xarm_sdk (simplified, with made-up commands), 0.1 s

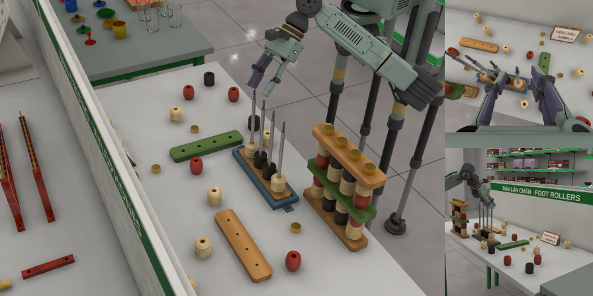R 671 56 256, 64 2 -77, 3 -100 0, 47. Base. Camera 1456 933 1021, -46 -61 -64, -80 60 0
arm.set_servo_cartesian([670.9, 55.9, 255.8, -179.8, -39.6, 1.7])
arm.set_gripper_position(330)
base.move(0.0, 0.0, 0.0)

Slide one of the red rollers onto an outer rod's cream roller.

arm.set_servo_cartesian([696.0, 50.9, 291.8, -180.1, -39.8, 8.8])
arm.set_gripper_position(352)
base.move(-0.2, 0.2, 0.0)
